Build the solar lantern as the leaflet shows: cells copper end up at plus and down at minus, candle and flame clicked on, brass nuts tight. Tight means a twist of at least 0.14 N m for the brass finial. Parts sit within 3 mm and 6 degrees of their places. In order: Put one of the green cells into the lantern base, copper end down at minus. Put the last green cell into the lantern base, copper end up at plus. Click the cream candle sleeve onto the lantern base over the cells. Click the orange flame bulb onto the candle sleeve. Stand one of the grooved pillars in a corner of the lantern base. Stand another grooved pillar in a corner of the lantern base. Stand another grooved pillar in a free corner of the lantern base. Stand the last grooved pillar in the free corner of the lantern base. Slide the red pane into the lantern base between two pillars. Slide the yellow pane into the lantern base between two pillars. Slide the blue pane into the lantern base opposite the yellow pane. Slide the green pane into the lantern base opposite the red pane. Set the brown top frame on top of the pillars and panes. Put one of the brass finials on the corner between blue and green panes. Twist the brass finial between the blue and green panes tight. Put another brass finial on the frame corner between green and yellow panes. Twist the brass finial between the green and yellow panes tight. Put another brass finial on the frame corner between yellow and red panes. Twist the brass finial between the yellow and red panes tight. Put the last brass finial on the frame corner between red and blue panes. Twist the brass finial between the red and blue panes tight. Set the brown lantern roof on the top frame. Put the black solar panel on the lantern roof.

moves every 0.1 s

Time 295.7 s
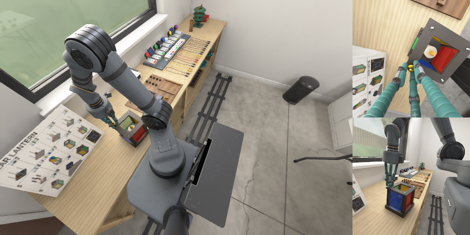C558 R406666338499600500582501557021e444548329

hold
hold
R500500500500504500500
R500500500500523500500
R500500500500544500500
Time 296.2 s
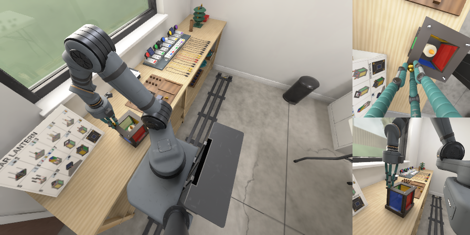C558 R406666338499600500590501544021e444548329

R500500500500553500500
R500500501500555500500
R500500501500555500500
R500500501500555500500
R500500501500555500500
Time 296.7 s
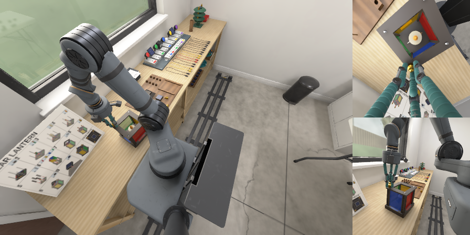C558 R406667338499600501584501446021e443547328

R500500501500556500500e499501500
R500500501501556500500
R500500501501555500500
R501500501500555500500
R501500501500555500500
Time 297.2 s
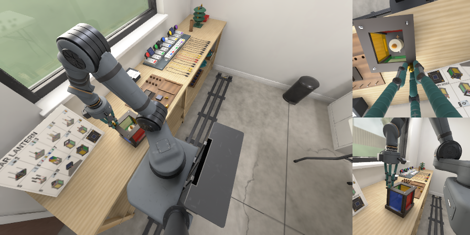C558 R406666338501600501495501400020e441547327

R501500501501556500500
R501500501501556499500
R501500501500555499500
R501500501500555499500
R501500500501555499500
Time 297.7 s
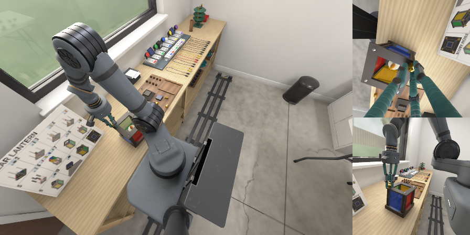C558 R406666339501600499416501445020e439546327

R501500500501555499500
R501500500500556499500
R501500500500556499500e499500501
R501500500500555499500
R501500500500555499500
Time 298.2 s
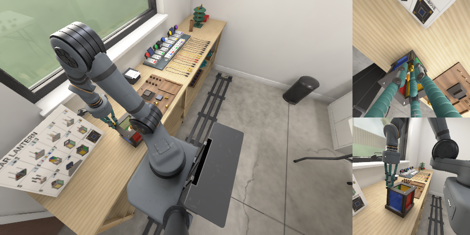C558 R406667338500600498411501546021e439546326

R501500500500555499500
R501501500500555499500
R501501500499555499500
R501501500499552499510
R501501500499532499500
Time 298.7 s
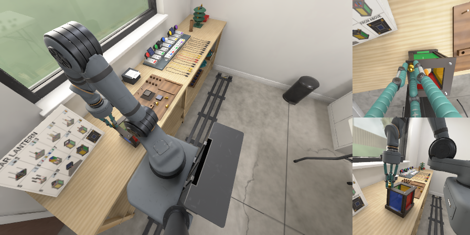C558 R406667339498600499503501600020e437545324

R501500500499511499500
R500500500
hold
hold
hold
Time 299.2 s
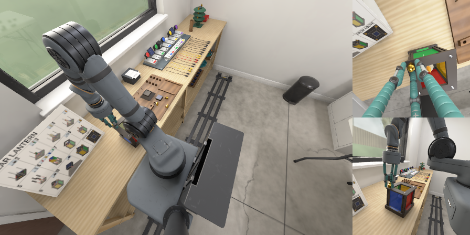C558 R406667338499600498513502599031e437545324

hold
R500500500500477500500
R500500500500454500500
R500500500500445500500
R500500500500445500500
